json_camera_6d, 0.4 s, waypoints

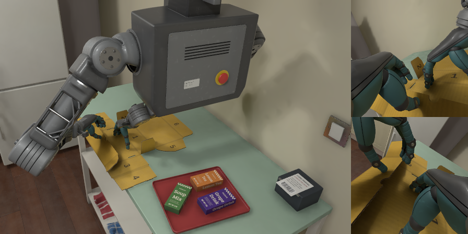R -248 104 1406, -17 84 51, -54 -51 67, 96, tips 11 -14 121, 21 103 125, 2 103 125, -12 104 122. L -336 62 1383, 35 50 79, -16 86 -48, 41, tips 16 -19 124, 21 -75 125, 4 -74 125, -12 -75 122. Base. Camera 865, 5 -84 -53
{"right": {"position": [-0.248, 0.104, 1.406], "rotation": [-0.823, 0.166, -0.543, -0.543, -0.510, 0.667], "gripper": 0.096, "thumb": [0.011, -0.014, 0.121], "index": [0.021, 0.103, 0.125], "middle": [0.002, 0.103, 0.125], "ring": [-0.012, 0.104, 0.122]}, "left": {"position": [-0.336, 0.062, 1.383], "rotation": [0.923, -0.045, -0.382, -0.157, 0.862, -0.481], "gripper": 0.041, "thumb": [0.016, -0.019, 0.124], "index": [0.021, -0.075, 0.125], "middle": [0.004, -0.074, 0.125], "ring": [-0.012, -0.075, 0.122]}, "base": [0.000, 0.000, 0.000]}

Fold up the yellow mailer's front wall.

{"right": {"position": [-0.237, 0.123, 1.415], "rotation": [-0.833, 0.161, -0.529, -0.535, -0.478, 0.696], "gripper": 0.086, "thumb": [0.019, -0.006, 0.123], "index": [0.021, 0.103, 0.125], "middle": [0.006, 0.084, 0.127], "ring": [-0.012, 0.104, 0.122]}, "left": {"position": [-0.316, 0.074, 1.399], "rotation": [0.920, -0.050, -0.388, -0.139, 0.885, -0.444], "gripper": 0.026, "thumb": [0.016, -0.026, 0.126], "index": [0.021, -0.076, 0.125], "middle": [0.004, -0.074, 0.125], "ring": [-0.012, -0.076, 0.122]}, "base": [0.000, 0.000, 0.000]}
